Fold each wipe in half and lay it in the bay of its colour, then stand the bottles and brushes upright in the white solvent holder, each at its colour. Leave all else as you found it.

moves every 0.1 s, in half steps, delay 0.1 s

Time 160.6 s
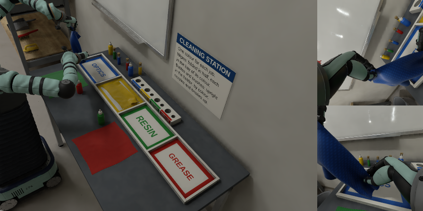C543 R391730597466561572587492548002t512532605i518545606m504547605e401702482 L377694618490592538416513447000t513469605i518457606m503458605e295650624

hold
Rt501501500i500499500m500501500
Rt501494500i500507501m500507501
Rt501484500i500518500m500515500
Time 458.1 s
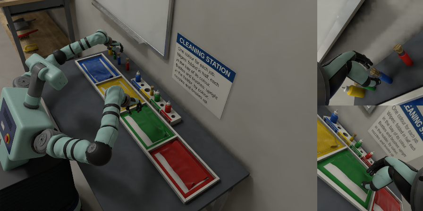C543 R484727477505600504580494559027t513519604i518559605m503559605e458695386 L443745636511599511431516430042t512488605i518433606m503434605e357725583

L498534498e498514500
L497528496
L497518496
L497510496
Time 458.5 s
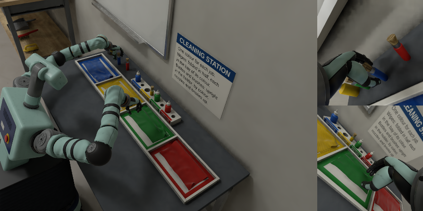C543 R484727477505600504580494559027t513519604i518559605m503559605e458694386 L443753637512599512431517430042t512488605i518433606m503434605e355728584

hold
hold
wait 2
L500496498
L504496497
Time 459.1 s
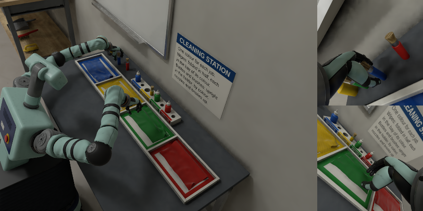C543 R484727477505600504580494559027t513519604i518559605m503559605e458694386 L443754636512599512431517430042t512488605i518433606m503434605e355729585

hold
L499496496
hold
hold
Lt500495500i500504500m501504500
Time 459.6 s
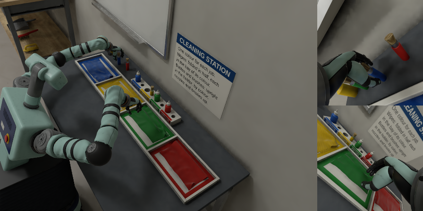C543 R484727477505600504580494559027t513519604i518559605m503559605e458694386 L443753636512599512431517430042t512488605i518433606m503434605e356729584

Lt500494500i500505500m501505500
Li500506500m500505500
Lt500495500i500506500m500505500
Lt500496500i500506500m500505500
